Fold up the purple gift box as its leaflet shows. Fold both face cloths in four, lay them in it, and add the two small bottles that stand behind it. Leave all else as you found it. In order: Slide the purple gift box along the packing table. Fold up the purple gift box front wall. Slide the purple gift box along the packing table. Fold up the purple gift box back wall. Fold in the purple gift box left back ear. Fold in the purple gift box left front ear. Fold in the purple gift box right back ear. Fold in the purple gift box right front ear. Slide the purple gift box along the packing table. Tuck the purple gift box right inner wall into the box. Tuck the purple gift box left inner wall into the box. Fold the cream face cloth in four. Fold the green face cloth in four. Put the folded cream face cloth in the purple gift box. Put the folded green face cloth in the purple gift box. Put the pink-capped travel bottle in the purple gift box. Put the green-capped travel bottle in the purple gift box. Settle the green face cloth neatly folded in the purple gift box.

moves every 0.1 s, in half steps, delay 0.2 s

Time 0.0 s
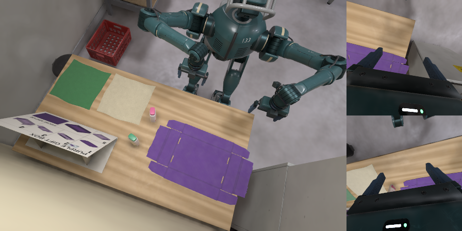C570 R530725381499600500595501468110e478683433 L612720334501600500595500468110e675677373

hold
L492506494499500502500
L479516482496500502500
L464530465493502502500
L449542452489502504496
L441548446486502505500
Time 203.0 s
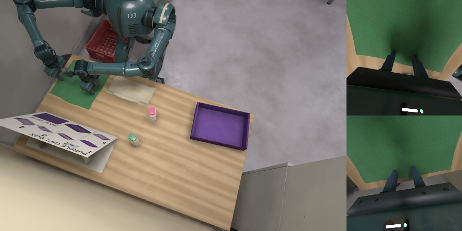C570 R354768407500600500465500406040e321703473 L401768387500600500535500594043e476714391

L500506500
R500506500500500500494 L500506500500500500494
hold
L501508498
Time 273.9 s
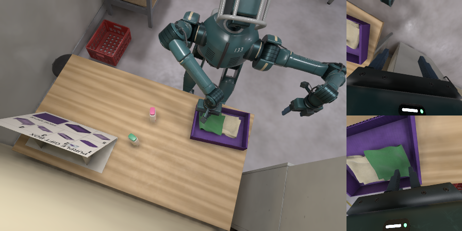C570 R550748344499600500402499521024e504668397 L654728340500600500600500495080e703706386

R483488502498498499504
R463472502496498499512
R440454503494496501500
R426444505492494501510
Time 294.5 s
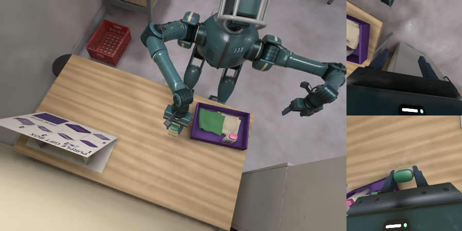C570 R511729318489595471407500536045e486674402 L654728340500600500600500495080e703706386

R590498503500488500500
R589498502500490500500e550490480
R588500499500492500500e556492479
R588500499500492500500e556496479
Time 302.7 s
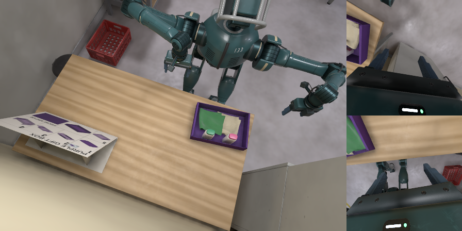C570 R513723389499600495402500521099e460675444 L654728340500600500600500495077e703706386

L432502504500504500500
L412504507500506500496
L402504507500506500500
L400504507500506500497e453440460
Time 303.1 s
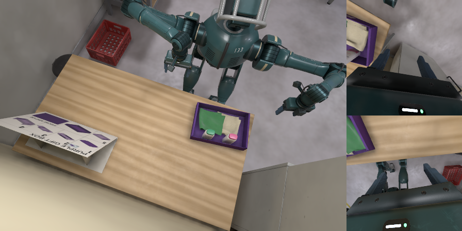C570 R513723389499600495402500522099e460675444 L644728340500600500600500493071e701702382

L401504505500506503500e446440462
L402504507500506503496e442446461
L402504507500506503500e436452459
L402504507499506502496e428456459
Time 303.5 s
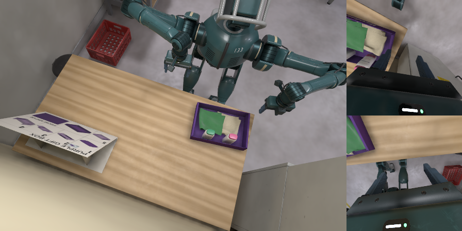C570 R513723389499600495402500522099e460675444 L620729342501600500599499488063e688687371

L401506505499506502500e424460461
L401508505502504501496e420466463
L402514504502504501500e416472465
L403518502499504502496e414480468
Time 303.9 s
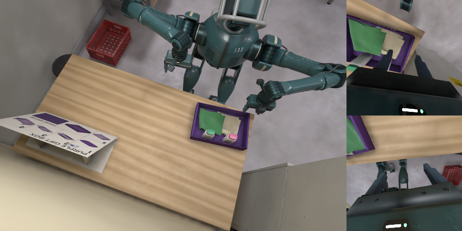C570 R513723389499600495402500522099e460675444 L599731343501600500599499484055e671678363

L404522501499504502500e413486469
L406524499500504503496e412492474
L404526501
L407528500499502502500
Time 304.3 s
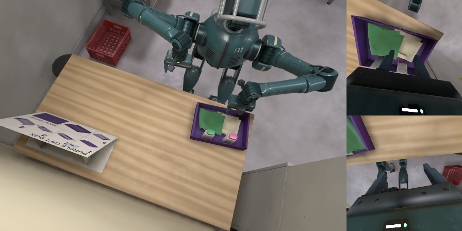C570 R513723389499600495402500521099e460675444 L579735343501600500598500482047e652674356

L413538499499504502500
L426552499
L450564500e445522486
L470566500500500500497e464520488
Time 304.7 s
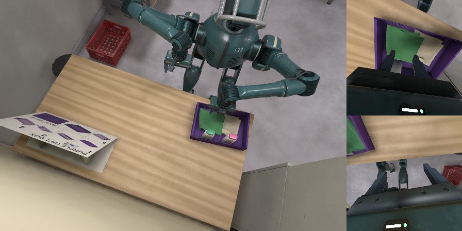C570 R513723389499600495402500522099e460675444 L561744343500600500598500480047e635677352

L484554501
L490538500
L496520499
L498506499
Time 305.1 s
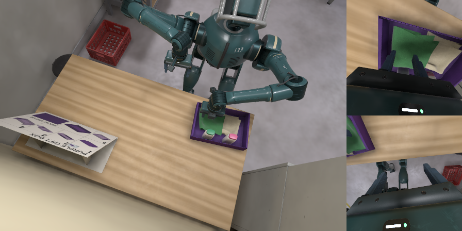C570 R513723389499600495402500521099e460675444 L557754343501600500598500480044e629680350

hold
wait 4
L497502500501500506497
L494506501503500510491
L490510500502500514500
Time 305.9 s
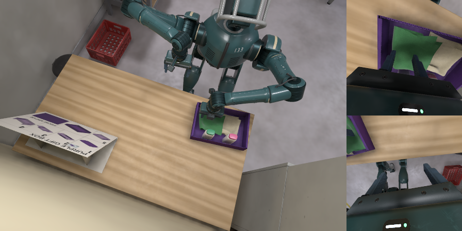C570 R513723389499600495402500522099e460675444 L556756343500600500598500479044e628682349

L486512499504500518492
L484516498504500521500
L484522498503500520500
L486524499502500514500
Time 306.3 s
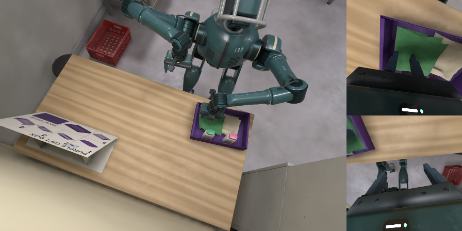C570 R513723389499600495402500522099e460675444 L554758343491600502597510480027e632684348

L492524501501500508500
L494518501502500504500
L497514500
hold
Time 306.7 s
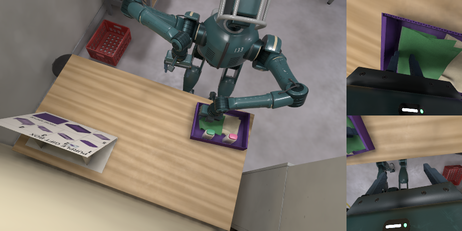C570 R513723389499600495402500522099e460675444 L551763343480598504596521480027e634689346

hold
hold
hold
hold
L500502500
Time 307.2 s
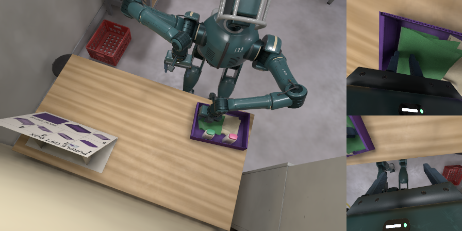C570 R513723389499600495402500522099e460675444 L551764343479598504596521480027e634690346

L500504500
L500506500
L500506500
hold
L500504500
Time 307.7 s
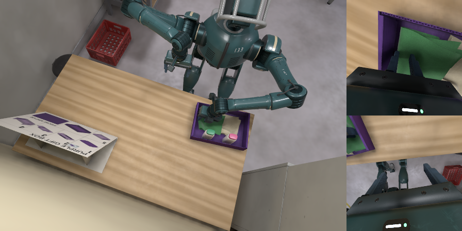C570 R513723389499600495402500521099e460675444 L551765343479598504596521480027e634690345

L500506500
L500508500
L500500500
hold
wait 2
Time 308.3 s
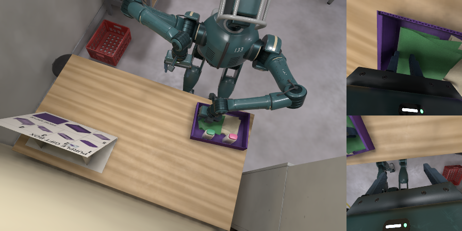C570 R513723389499600495402500521099e460675444 L551766343480598504596521480027e634690345

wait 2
L501500498500500500504
L504500498500500500508
L508500499
L511502498498500499505
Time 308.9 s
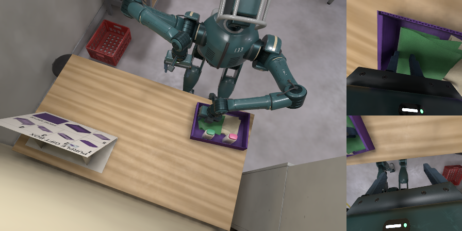C570 R513723389499600495402500522099e460675444 L551765343480598504596521480031e634690345

L511502496498500496500
L510502497499500492500
L508504499496500485500
L506506499496500479500
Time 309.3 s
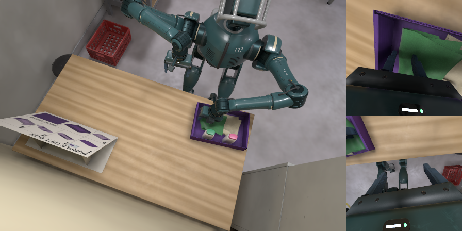C570 R513723389499600495402500521099e460675444 L553765343481598504596520480040e635690346

L503508500495500476500
L500508500496500479500
L500504500497500488500
L500502500499500494500
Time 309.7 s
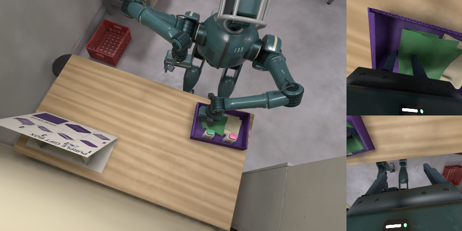C570 R513723389499600495402500522099e460675444 L554766343496600501598504479040e626688347

hold
hold
L503502500500500497495
L506504499498500493490
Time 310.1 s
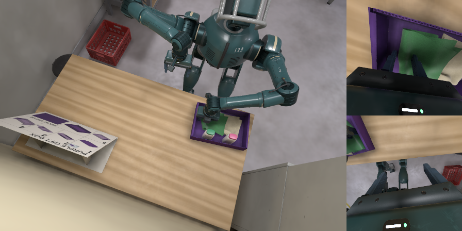C570 R513723389499600495402500521099e460675444 L554767343500600500598500479040e625688347

L506502499
L504502498498500499493
L507502498
L506502499500500500496
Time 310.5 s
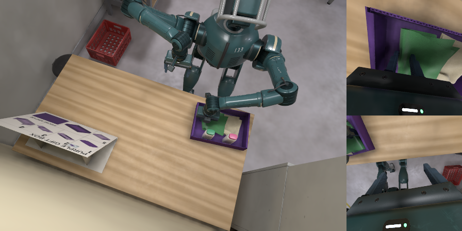C570 R513723389499600495402500521099e460675444 L555767342504600499598496479030e624687347

L504502498
L504502498500500500494
L507502498
L508502499502500501493
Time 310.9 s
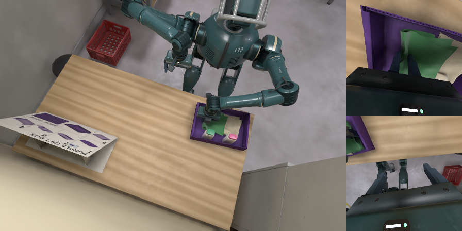C570 R513723389499600495402500521099e460675444 L556767342504600499598496479020e625687347

L510502497502500504493
L511502498502500507500
L508502499501500506495
hold
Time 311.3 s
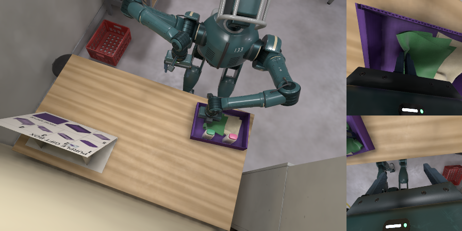C570 R513723389499600495402500522099e460675444 L557767342503600499598497480005e627687347

hold
hold
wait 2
L503492500
L506480499
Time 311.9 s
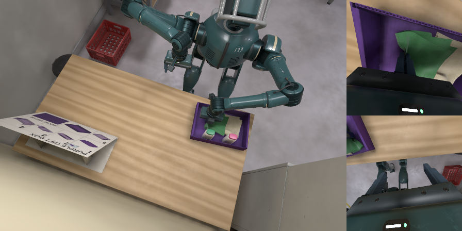C570 R513723389499600495402500522099e460675444 L558767342500600500598500480003e629688347

L507466500
L510458500e513476510
L510452500e513474512
L510452500e514476511
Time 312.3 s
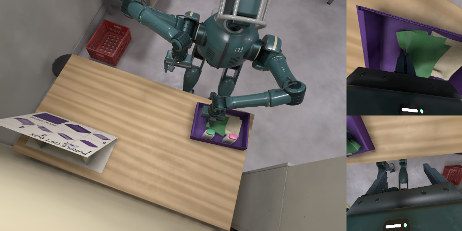C570 R513723389499600495402500521099e460675444 L560761342500600500598500480003e632684348

L510452500
L511452498
L511454498
L510454500501500498500
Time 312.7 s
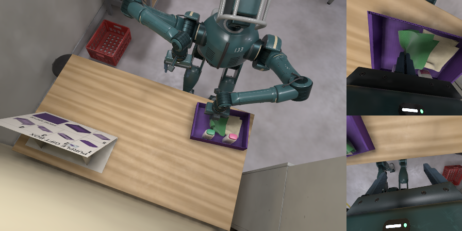C570 R513723389499600495402500521099e460675444 L562752342500600500598500480003e634681350

L513452500
L513452500
L517456498
L522460497
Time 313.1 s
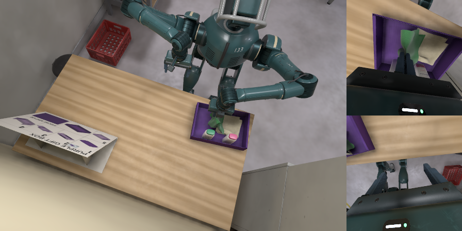C570 R513723389499600495402500521099e460675444 L565740341500600500598500480003e638677352

L529464494e528484513
L536468492
L540474490
L542480491
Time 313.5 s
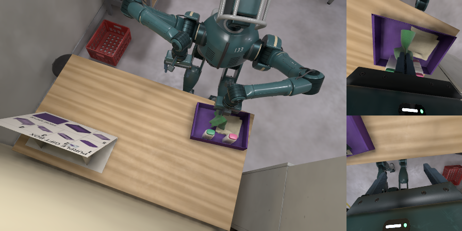C570 R513723389499600495402500521099e460675444 L569733341500600500598500480003e642674354

L544486491
L546488489
L546492489
L546496489e540504513
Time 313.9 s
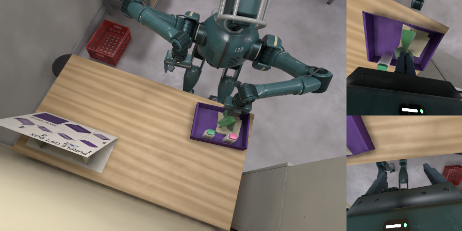C570 R513723389499600495402500521099e460675444 L579729339500600500598500480003e650674356

L543498490
L538500493
L529500494
L519500494
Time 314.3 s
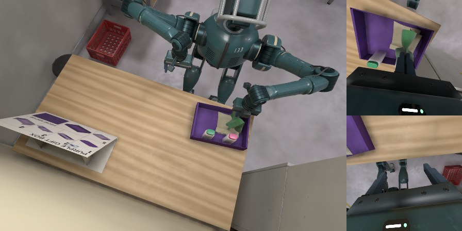C570 R513723389499600495402500522099e460675444 L588728337500600500598500479003e659676358

L510500497
hold
hold
hold
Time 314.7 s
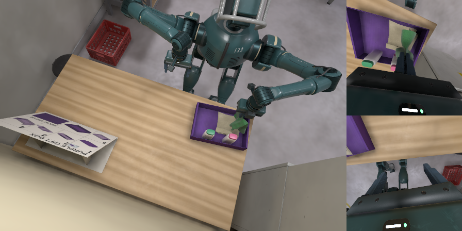C570 R513723389499600495402500522099e460675444 L592728336500600500598500480003e663677359

hold
hold
hold
hold
